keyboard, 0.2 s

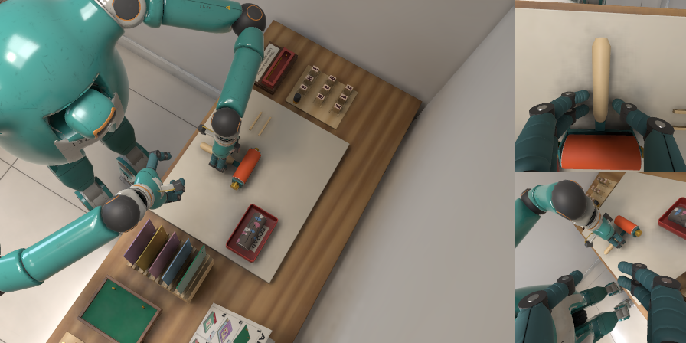R -119 1146 389, 32 71 63, 33 54 -78, 50, tips 0 -34 145, 12 33 146, -12 33 146. L 10 1372 511, 1 100 -2, 51 1 86, 34, tips 0 26 146, 12 -25 147, -12 -25 146. Base. Camera 1412, 7 94 32, 100 -7 0

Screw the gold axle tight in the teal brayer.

L> r12 z5 thumb 0 3 0 index 0 -4 0 middle 0 -4 0
